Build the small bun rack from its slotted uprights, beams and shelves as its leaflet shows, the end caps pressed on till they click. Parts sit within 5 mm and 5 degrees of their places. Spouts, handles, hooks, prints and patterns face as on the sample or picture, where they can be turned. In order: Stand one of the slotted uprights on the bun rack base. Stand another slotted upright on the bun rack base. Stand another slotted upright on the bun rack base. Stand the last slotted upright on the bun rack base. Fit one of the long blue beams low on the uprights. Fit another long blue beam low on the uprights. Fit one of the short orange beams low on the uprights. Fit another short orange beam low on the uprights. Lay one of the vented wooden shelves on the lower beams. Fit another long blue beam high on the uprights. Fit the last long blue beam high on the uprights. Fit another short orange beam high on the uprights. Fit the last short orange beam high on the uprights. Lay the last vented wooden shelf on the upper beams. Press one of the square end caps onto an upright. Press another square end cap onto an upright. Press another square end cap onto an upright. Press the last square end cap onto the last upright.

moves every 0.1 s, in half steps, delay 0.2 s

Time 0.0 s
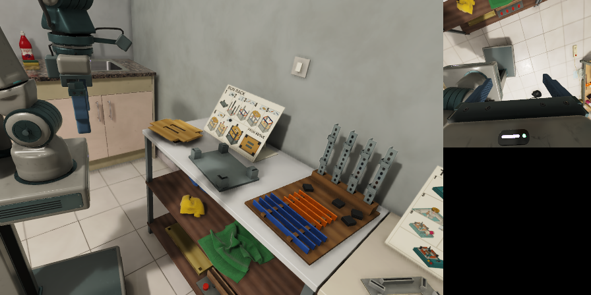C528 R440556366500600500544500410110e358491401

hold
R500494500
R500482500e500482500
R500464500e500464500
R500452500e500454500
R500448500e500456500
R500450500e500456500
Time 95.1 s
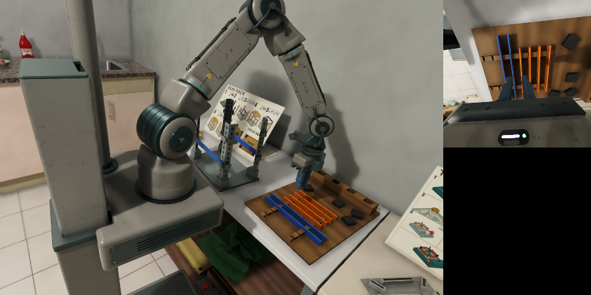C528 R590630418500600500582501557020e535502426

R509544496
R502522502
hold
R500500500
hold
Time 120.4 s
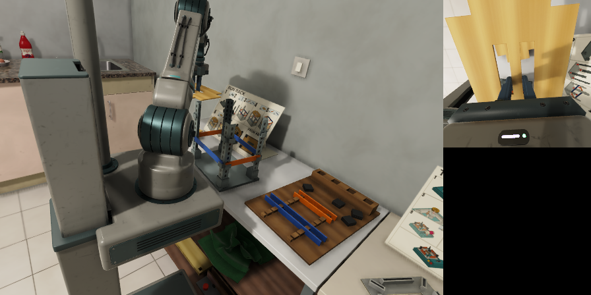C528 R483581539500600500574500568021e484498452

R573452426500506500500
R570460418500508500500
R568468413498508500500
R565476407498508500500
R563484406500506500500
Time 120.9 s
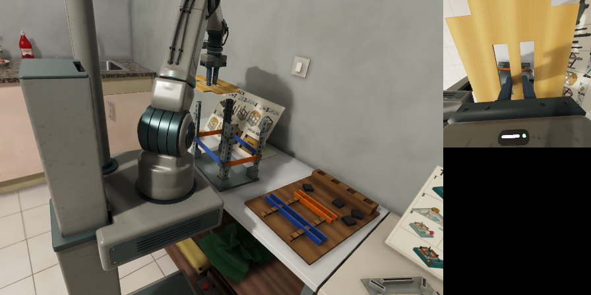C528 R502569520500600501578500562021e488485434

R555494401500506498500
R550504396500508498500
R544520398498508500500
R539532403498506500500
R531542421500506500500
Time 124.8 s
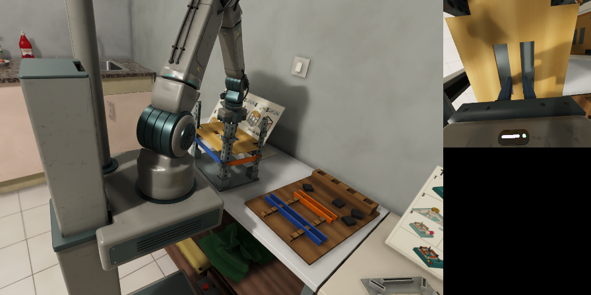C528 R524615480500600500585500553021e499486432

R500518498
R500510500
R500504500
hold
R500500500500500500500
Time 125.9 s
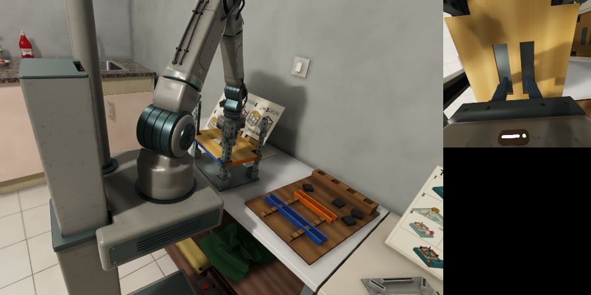C528 R523621480500600500585500553037e501488435

hold
R502478498
R503454495498498498483
R512430479495498497500
R522420462493500495500
R538424442491500496500
R549436427490498494500
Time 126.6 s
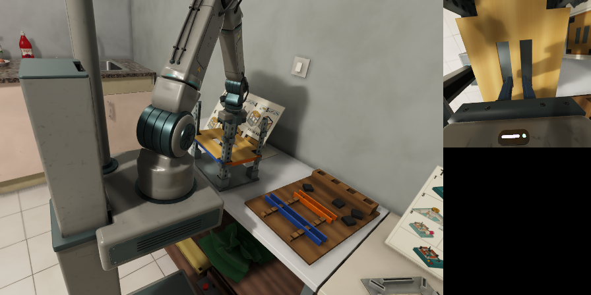C528 R525610477501600498584500554020e497482426

R561456416490498494500
R566472411490498494500
R570492410490500494500
R572504412490500494500
R570518412490498494500
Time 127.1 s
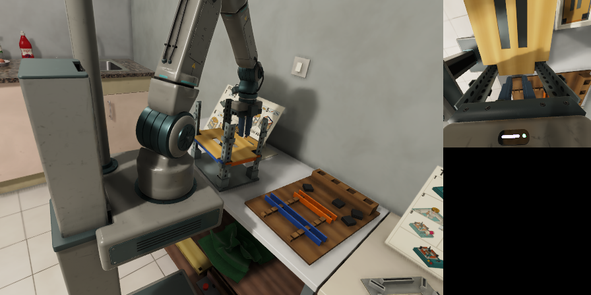C528 R540598457507599490583500555020e496477413

R571528414490498494500
R569536417490498494500e533514517
R568542419490500494500
R564550422490498494500
R563556424490498494500
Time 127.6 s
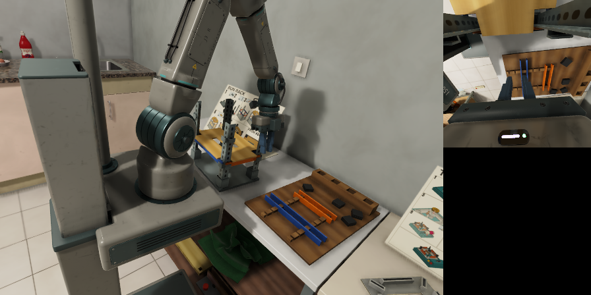C528 R558604434512598483583500556020e504479415

R561560427490498494500
R558564429492500492500
R554570432492500492500
R550576439492498494500
R540578452
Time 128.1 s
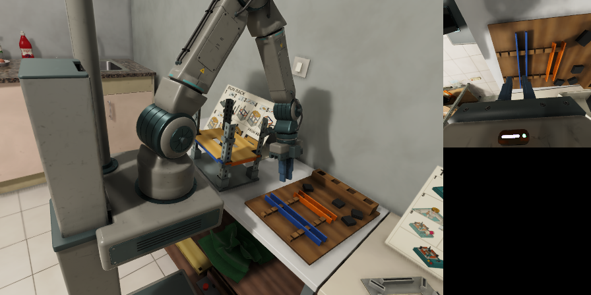C528 R574620415517595475582500557020e521489422

R529572465
R515558478
R506540490
R502520498
R500506500
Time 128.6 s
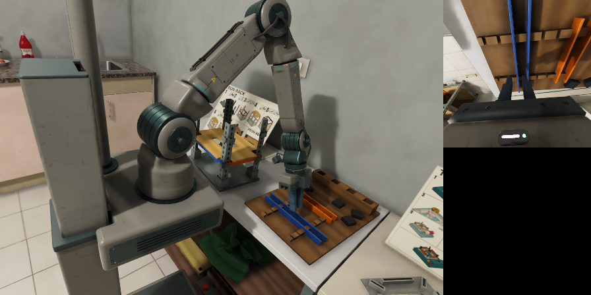C528 R582639405519594472582500557020e534503428

hold
hold
hold
R502516498
R502530498
R502538498
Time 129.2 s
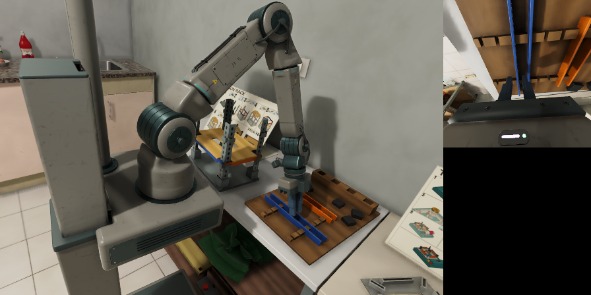C528 R583640405520594472582500557020e535504429

R500534500
R500528500
R500520500
R500510500
hold
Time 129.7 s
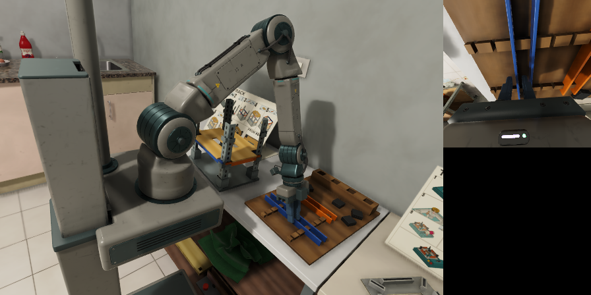C528 R583648404520594472582500557020e539511433

hold
R500500500500500498480
hold
R500500500
hold
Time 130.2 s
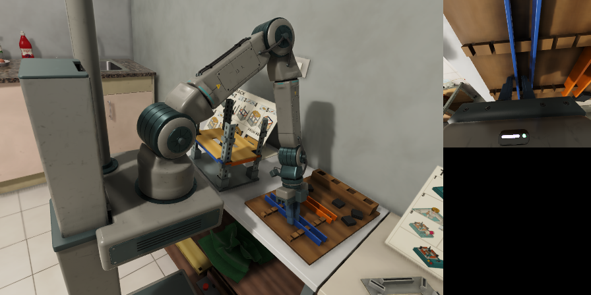C528 R583649404520594472582499557004e539512434

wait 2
R500484500
R500464500
R501442504
R502432510
R505422532500502500500
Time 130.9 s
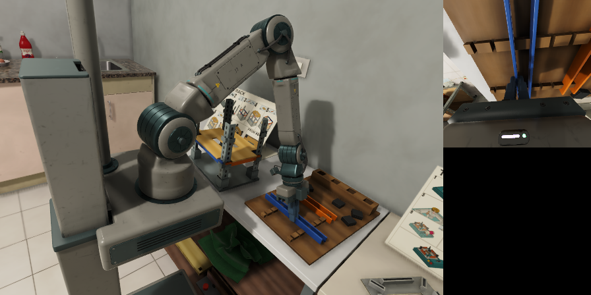C528 R583644405520594472582499558004e536506431

R511420555
R511424575e451460493
R509430586500502500500e453470502
R504434589e459478507
R498436591500502500500
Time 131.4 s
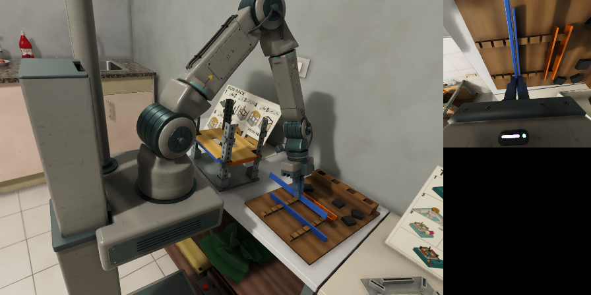C528 R585623420520594472583499556004e524494427

R492438590
R488438589
R481440588500502500500
R477440587
R471440589
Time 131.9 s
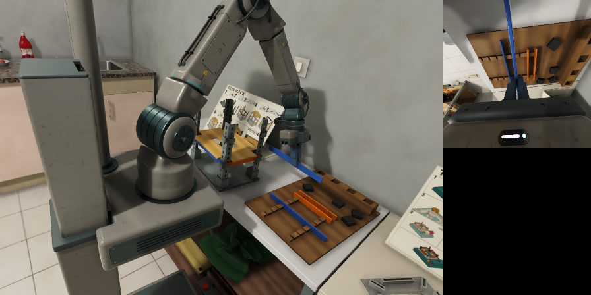C528 R583608441520594472583499556004e514489429

R467442588
R462444587498502500500
R458448586
R452454587500502500500
R446458586
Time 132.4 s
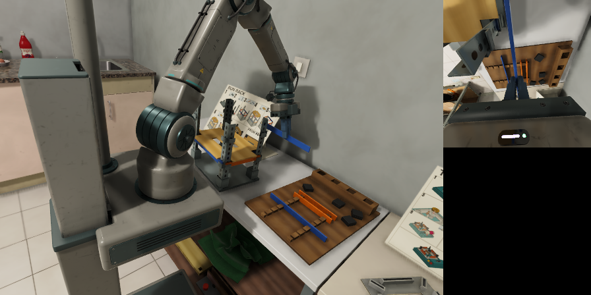C528 R572591466519594471584500554004e507488432

R440464586e469508528
R435472583
R430488578
R426504570
R435520550
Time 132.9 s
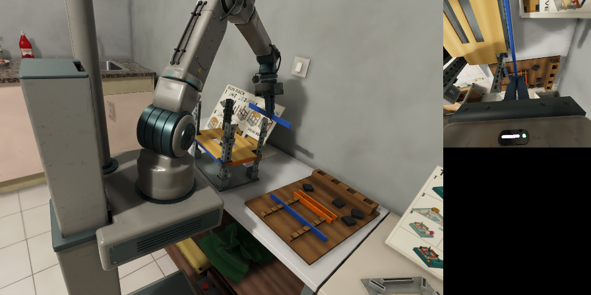C528 R558583486519594471584500554004e499490438

R449528528
R469530507
R481526498
R491516496
hold
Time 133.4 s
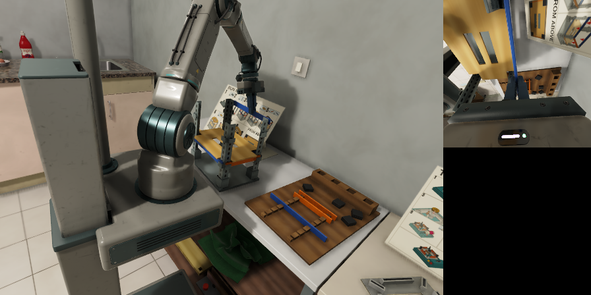C528 R544590495519594471584500554004e496492443

hold
hold
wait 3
R495500497
R492504494
R492508494
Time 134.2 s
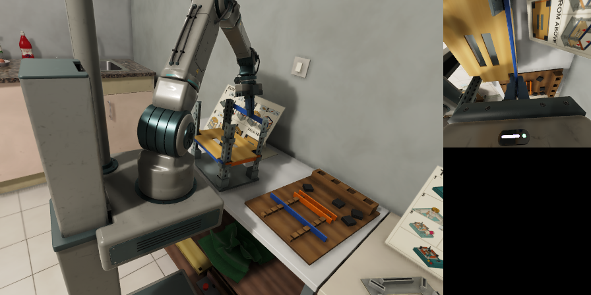C528 R544590494519594471584500554004e496492443

R495512497
R498516498
R498518500498500500500
R500518500
R500516500
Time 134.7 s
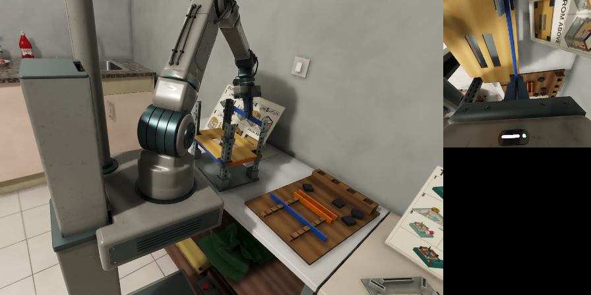C528 R542594493519594471584500554004e495493443

R500514498
R500510498
hold
hold
hold
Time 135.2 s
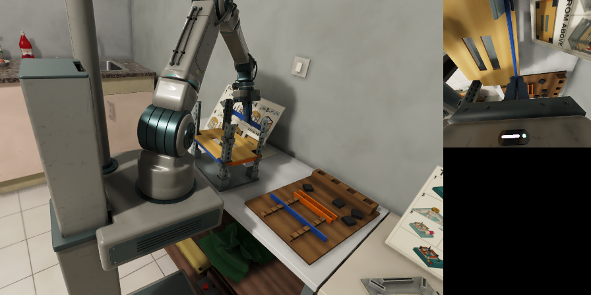C528 R542597493518594471584500554004e496494444

R500502500498500500516
hold
hold
hold
hold
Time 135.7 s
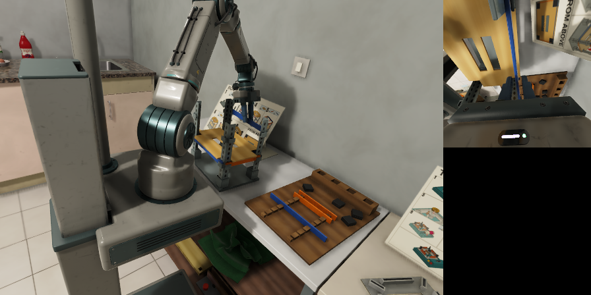C528 R542597493518594471584501554020e496494445

hold
R500476500
R502452498
R511432485
R523428468
R540432444
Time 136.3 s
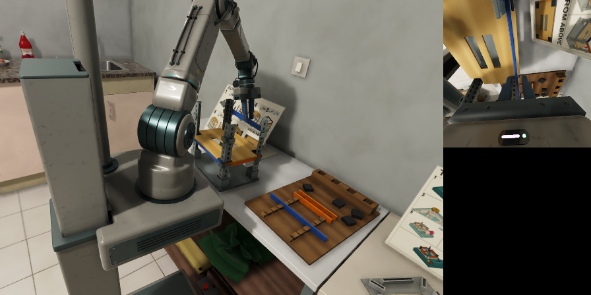C528 R542591493518594470584501554020e496491441

R552444424e500464445
R559464409500498500500
R560484404
R562504402
R560518402
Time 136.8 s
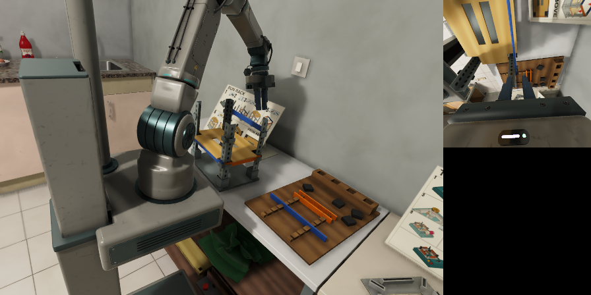C528 R554577476518594471584501555020e497482427

R554532404500498500500
R550542406
R547552409
R545560412
R541568417500498500500
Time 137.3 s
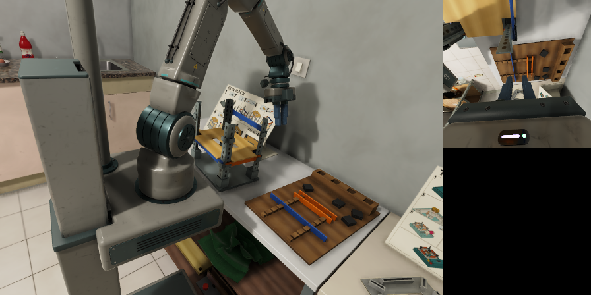C528 R569584451519594471583500555020e502480420

R539572419
R536578422
R534582426
R529586430500498500500e552534521
R528588434
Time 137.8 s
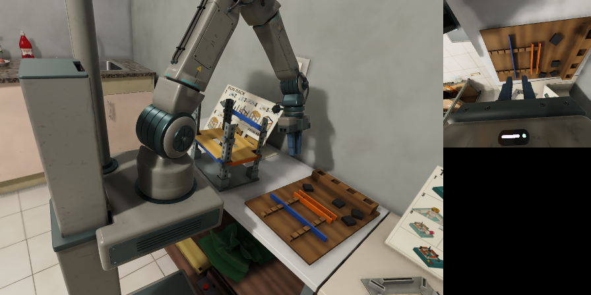C528 R580603429519594471583500556020e514485421

R525592439
R524594443
R520592452502498500500
R514582464
R507564478
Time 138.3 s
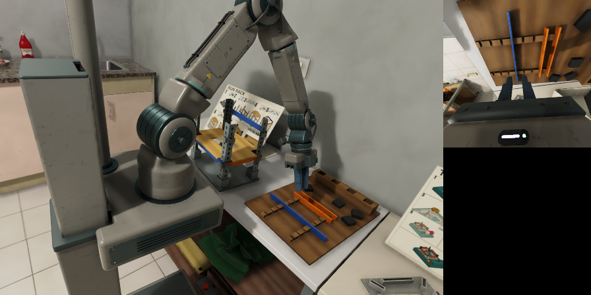C528 R588629412519594472582501557020e530498426

R504544489
R501522496
R502508500
R500500500
hold
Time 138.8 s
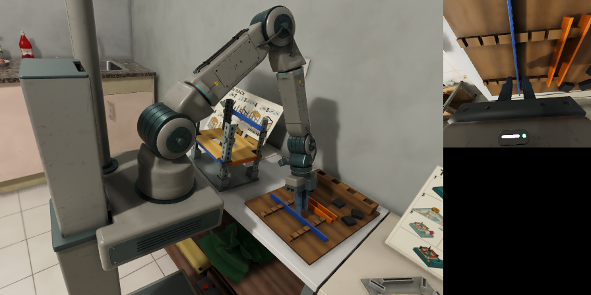C528 R589640409519594472582500557020e537506429

hold
hold
R500514500
R498530502
R498538502
R500532502
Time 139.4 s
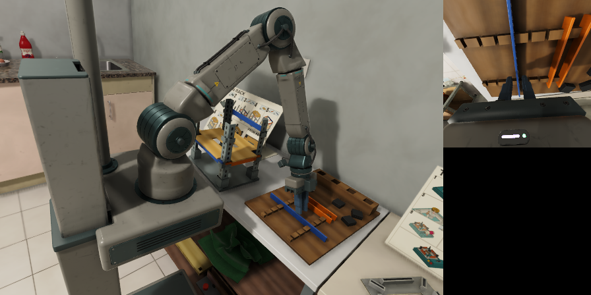C528 R589644409519594472582500557020e538508430

R500526498
R500518500
R500510500
hold
hold
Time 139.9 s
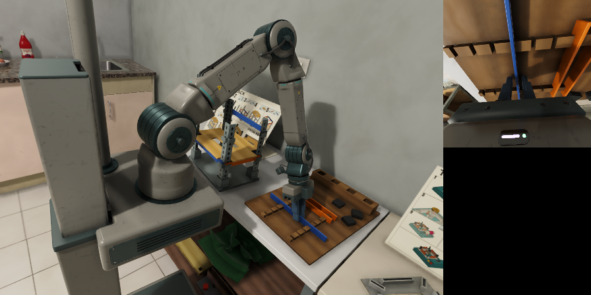C528 R589649409519594472582500557020e541513433

R500500500500500500480
hold
hold
hold
hold
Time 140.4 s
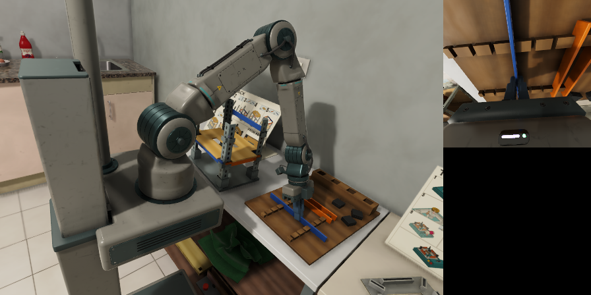C528 R589649409519594472582500557004e541513433

hold
R500482500
R500460500
R496434501
R489418507
R475406518500502500500
R462402531
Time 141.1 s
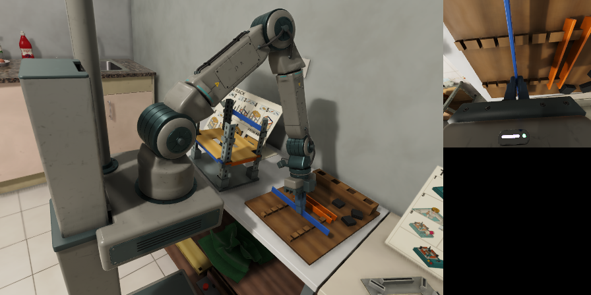C528 R587634410520594472582500557004e535503428

R447408545e411434489
R436418554
R430430563500502500500
R429436567
R426442570
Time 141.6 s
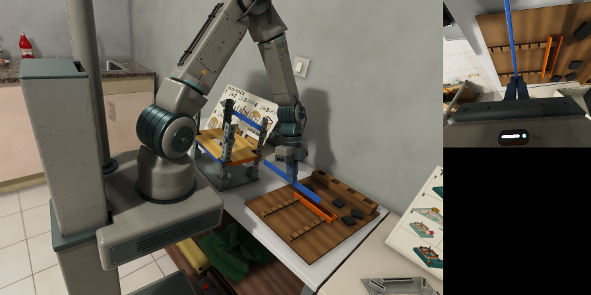C528 R572612423520594472583499556004e513486424

R426446572
R424448573498502500500
R425450575
R425450577
R425450575
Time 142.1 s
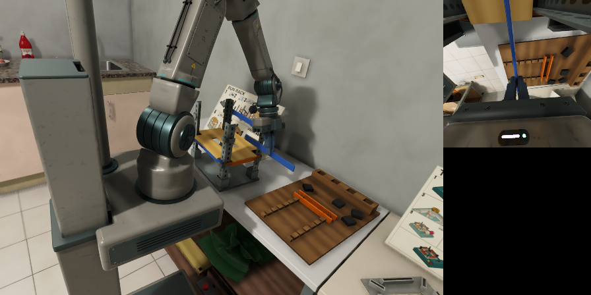C528 R552598442519594471583500555004e496479420

R424450573500502500500
R424448571
R421448569
R416448564
R412448555500502502500
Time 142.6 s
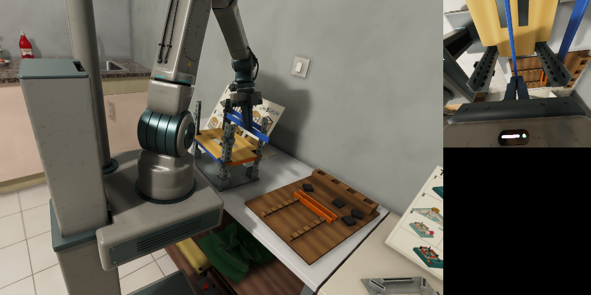C528 R533586459519594471584500554004e487476416

R405450544
R400460527500502500500
R399474509
R414502493
R437530484
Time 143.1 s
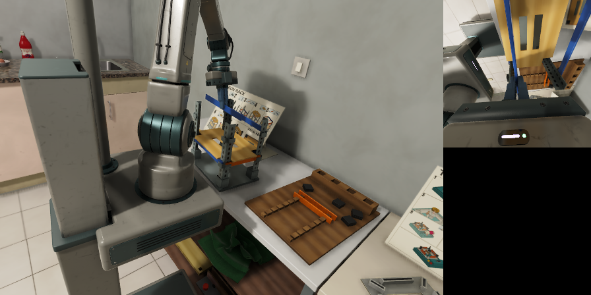C528 R506575469519594471584500553004e480474411

R466552487e488504517
R491562496e491510533
R507558505e497512540
R516546509
R512524506
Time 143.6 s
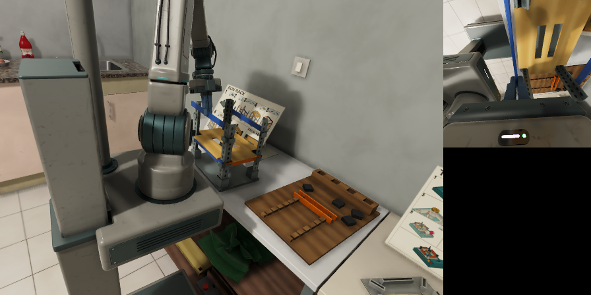C528 R500587467518594471585500553004e478476416

R504508501
hold
hold
hold
hold
hold
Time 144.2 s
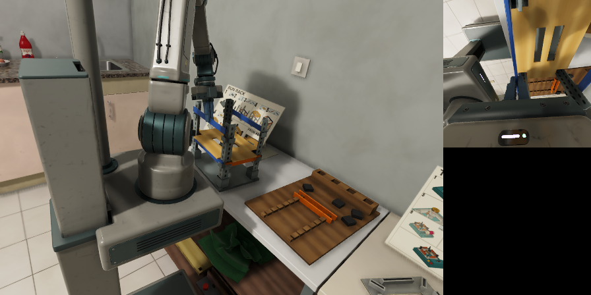C528 R502590468518594471585500553004e478477419

R505502503
R509504504500500502500
R509510504
R504512501
R500514500
R500516500
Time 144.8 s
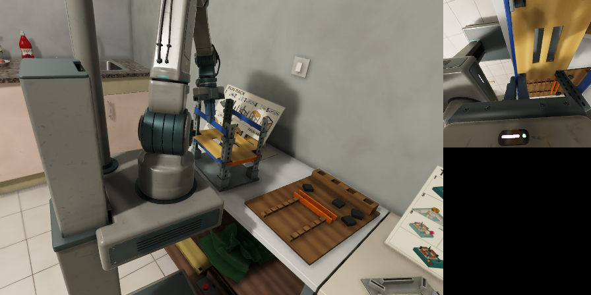C528 R503593468518594471585501553004e479477421

R500518500
R500518500
R500514500
R500508500
R500504498
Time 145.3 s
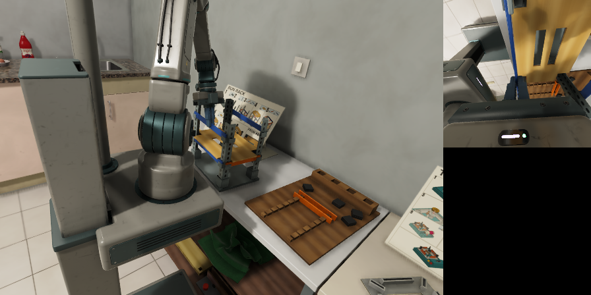C528 R503597469518594471585500553004e479479424

R500504500
hold
hold
R500504500498500500516
hold
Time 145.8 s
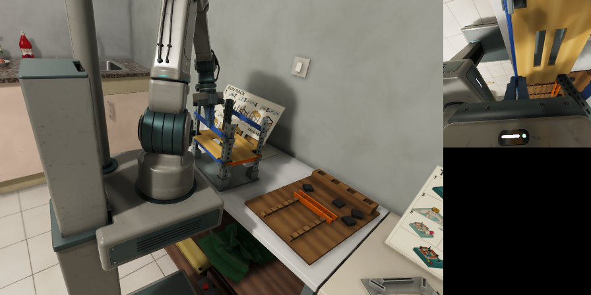C528 R503597469518594471585500553005e479479424

hold
R500500498
hold
hold
hold
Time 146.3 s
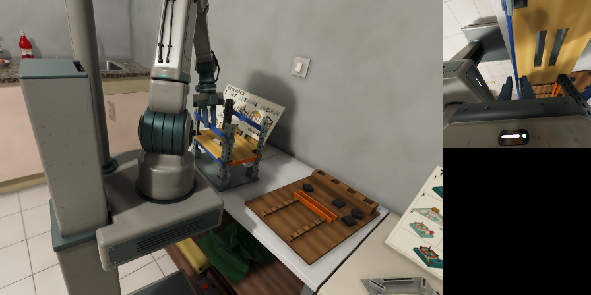C528 R503597468517594471585501553020e479479424

R502478500
R504456499
R514446499
R530452497
R560464492
R586480482
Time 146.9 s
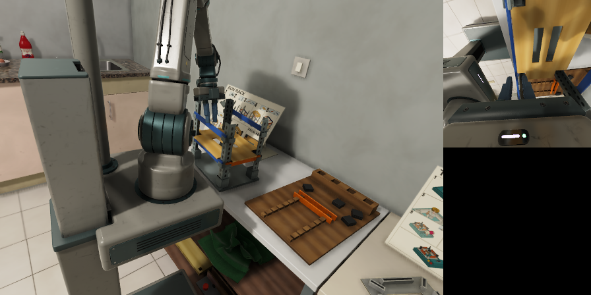C528 R505589468517594471584501554020e480476418

R602496473
R605508464
R603518458
R600524455
R598528451
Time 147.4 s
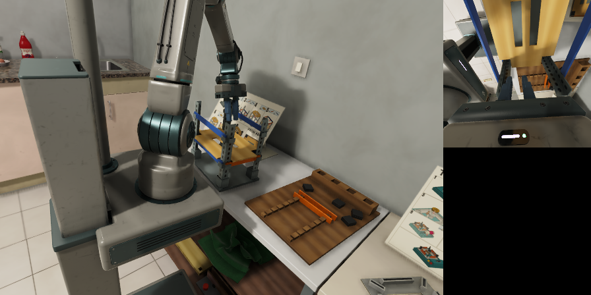C528 R528586462517594471585501553020e487477417

R595532450
R593536450502500500500e537514520
R591538450504500501500e543516519
R589542451509498504500e552518513
R589544451512498506500
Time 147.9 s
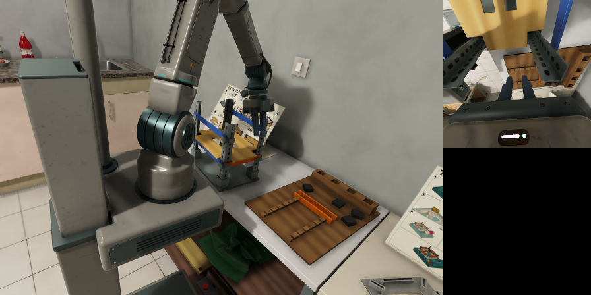C528 R554595450517594471585501553020e497480422

R588548453514498507500
R584550456514498507500
R584554456514498507500
R582558457512498508500
R581562459512498508500
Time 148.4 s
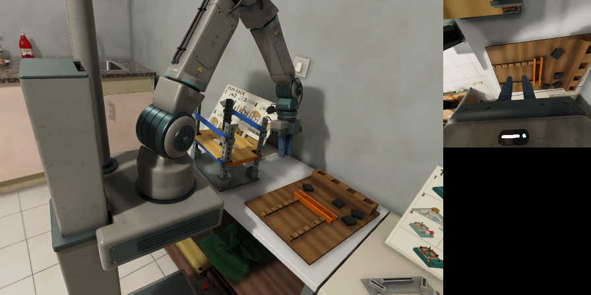C528 R577607437511598482584500555020e516487422

R579566461514498507500
R576570466514498507500
R571576469512498508500
R557576479512498508500
R542572486512498506500
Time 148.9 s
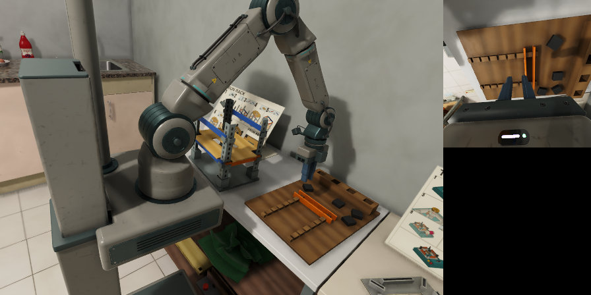C528 R597625427504600493583501556020e541501415

R525556492
R512540497504500501500
R502520502
hold
hold
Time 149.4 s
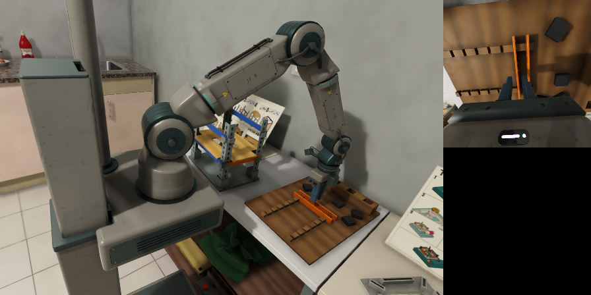C528 R605640425500600500582500557020e552512410

hold
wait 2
R497514503
R495526505
R497532505
R498528502
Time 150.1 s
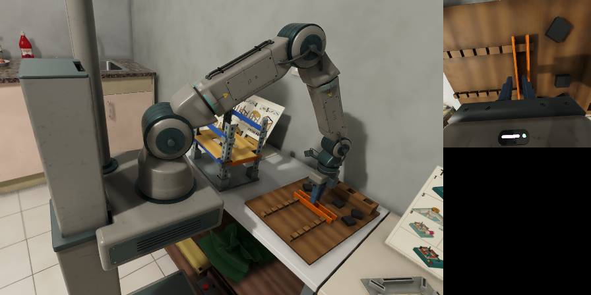C528 R605643425500600500582500557020e553513411

R498524498
R500518500
hold
hold
hold
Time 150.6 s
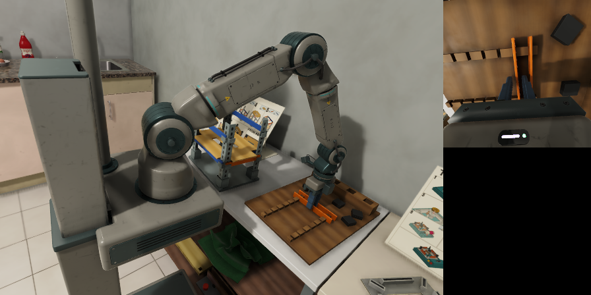C528 R605648425500600500582500557020e555517411

R500500498500500502480
hold
hold
hold
hold
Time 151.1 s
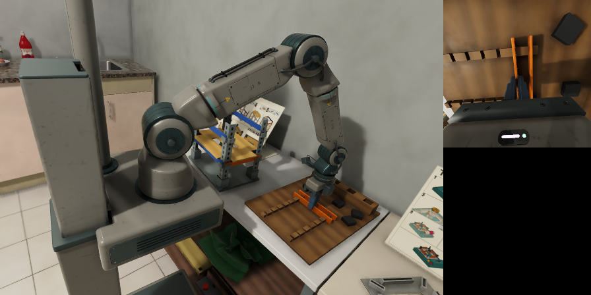C528 R605648425499600500582500557004e555517411

hold
R500482500e491488504
R498462500500498500500e482474502
R497440503500490500500e474458494
R491428506500478500500e468450487
R483422514500468500500e460444487
R470422519500464500500e455444490
